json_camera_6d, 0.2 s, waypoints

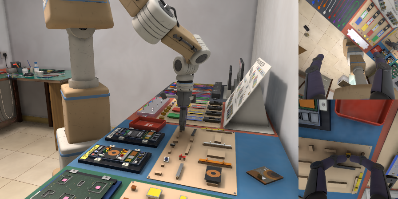R 125 109 874, 0 97 26, 23 -25 94, 5, tips 0 -11 130, 0 11 131. L 29 -464 1196, 0 97 26, 42 23 -88, 126, tips 0 75 146, 0 -74 147. Base. Camera 1145, 0 -97 -26
{"right": {"position": [0.125, 0.109, 0.874], "rotation": [-0.972, -0.063, 0.226, 0.235, -0.249, 0.940], "gripper": 0.005, "thumb": [0.000, -0.011, 0.130], "index": [0.000, 0.011, 0.131]}, "left": {"position": [0.029, -0.464, 1.196], "rotation": [0.906, -0.107, 0.409, 0.422, 0.234, -0.876], "gripper": 0.126, "thumb": [0.000, 0.075, 0.146], "index": [0.000, -0.074, 0.147]}, "base": [0.000, 0.000, 0.000]}

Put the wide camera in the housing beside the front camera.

{"right": {"position": [0.112, 0.093, 0.861], "rotation": [-0.968, -0.068, 0.242, 0.252, -0.247, 0.936], "gripper": 0.000, "thumb": [0.000, -0.008, 0.128], "index": [0.000, 0.006, 0.128]}, "left": {"position": [0.029, -0.464, 1.196], "rotation": [0.906, -0.108, 0.408, 0.422, 0.233, -0.876], "gripper": 0.126, "thumb": [0.000, 0.075, 0.146], "index": [0.000, -0.074, 0.147]}, "base": [0.000, 0.000, 0.000]}
